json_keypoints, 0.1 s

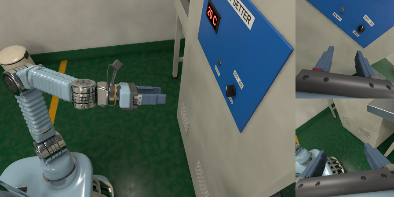R 379 -294 845, 37 75 -55, 85 -51 -11, 94. L 557 141 967, 98 1 -21, 10 -87 47, 54. Camera 502 -254 1448, 3 63 -78, 99 -11 -5
{"right": {"points": [334.6, -384.0, 911.1, 330.8, -265.3, 851.6, 428.1, -323.3, 838.8]}, "left": {"points": [439.4, 139.8, 991.5, 560.7, 108.2, 984.4, 552.9, 172.8, 949.3]}}

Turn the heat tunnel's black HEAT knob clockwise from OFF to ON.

{"right": {"points": [334.5, -384.0, 911.2, 330.6, -265.3, 851.8, 428.0, -323.1, 839.1]}, "left": {"points": [492.6, 117.3, 995.1, 614.1, 92.2, 999.6, 609.9, 147.6, 968.2]}}
